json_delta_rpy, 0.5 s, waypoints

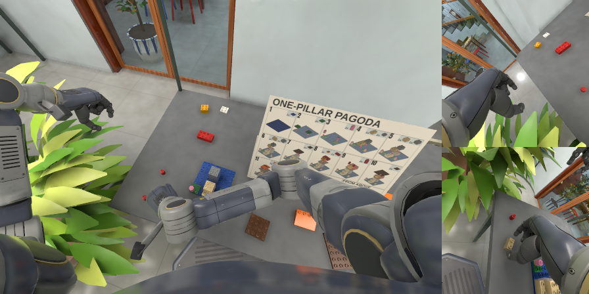R 252 152 35, 0 0 -100, 76 65 0, 23, tips 15 21 124, 15 75 125, 6 43 74, -10 40 66, -22 39 59. L 493 301 203, 1 0 -100, -86 51 -1, 23, tips 15 -20 124, 15 -73 125, 6 -44 74, -10 -40 66, -21 -39 60. Base. Camera 100 -6 644, 51 -6 -86, -12 -99 0

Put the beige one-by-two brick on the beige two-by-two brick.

{"right": {"position": {"x": -0.4, "y": -0.2, "z": -12.3}, "rotation": {"roll": 0.1, "pitch": 0.0, "yaw": 0.0}, "grip": 0.01, "thumb": {"thumb_x": 0.1, "thumb_y": 6.9, "thumb_z": -0.9}, "index": {"index_x": 0.1, "index_y": -9.1, "index_z": 0.0}, "middle": {"middle_x": 0.0, "middle_y": 0.0, "middle_z": 0.1}, "little": {"little_x": 0.1, "little_y": 0.0, "little_z": 0.1}}, "left": {"position": {"x": 0.1, "y": 0.0, "z": -0.3}, "thumb": {"thumb_x": 0.2, "thumb_y": 0.0, "thumb_z": 0.0}, "index": {"index_x": -0.1, "index_y": 0.1, "index_z": 0.0}, "middle": {"middle_x": -0.1, "middle_y": 0.5, "middle_z": 0.2}, "ring": {"ring_x": -0.1, "ring_y": -0.1, "ring_z": -0.7}, "little": {"little_x": 0.4, "little_y": 0.0, "little_z": -0.7}}, "base": {"forward": -0.1, "left": 0.0, "turn_left": 0.0}}
